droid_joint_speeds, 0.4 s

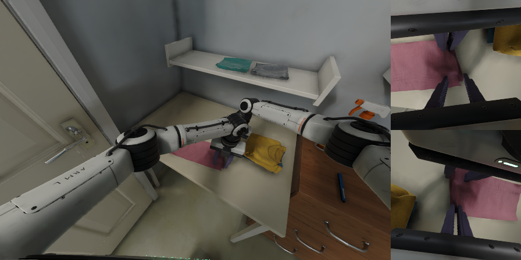R joints 76 20 -95 52 103 -70 -138, 569 -120 824, -8 27 -96, 27 93 24, 8. L joints 69 -15 -88 48 68 -85 48, 476 -100 819, 1 5 -100, -28 -96 -6, 44. Torso joints 405. Base. Head 3 46. Camera 151 4 1375, 70 3 -72, 5 -100 0

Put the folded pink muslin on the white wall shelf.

[0.00, 0.00, 0.00, 0.00, 0.00, 0.00, 0.00, 0.96, -0.01, -0.02, -0.02, -0.02, -0.03, 0.01, 0.03, 0.66, 0.000, 0.000, 0.000, 0.000, 0.00, 0.00]
